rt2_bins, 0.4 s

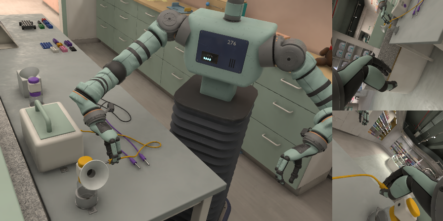R 602 -125 131, 13 28 -95, 42 85 31, 9, tips 13 28 104, 17 50 105, 3 49 105. L 432 340 150, 33 8 -94, -67 72 -17, 26, tips 13 -20 104, 18 -58 105, 3 -59 105. Base. Camera 1175 250 708, -80 -32 -51, -43 90 11

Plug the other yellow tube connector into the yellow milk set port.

0 128 128 128 128 128 128 255 128 128 128 128 128 128 128 128 128 128 128 128 128 128 128 173 128 128 128 128 128 128 128 128 128 128 128 128
